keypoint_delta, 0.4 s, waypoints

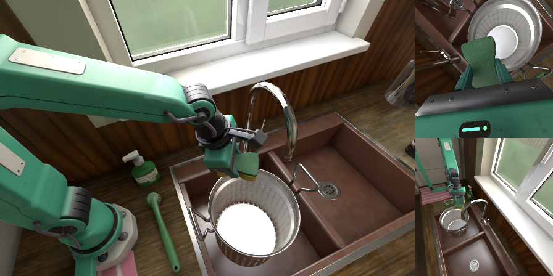R 43 407 267, 33 94 9, -18 16 -97, 47. Camera 787, -5 76 65, 100 6 0

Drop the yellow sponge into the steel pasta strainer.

R544600463511499484495500497
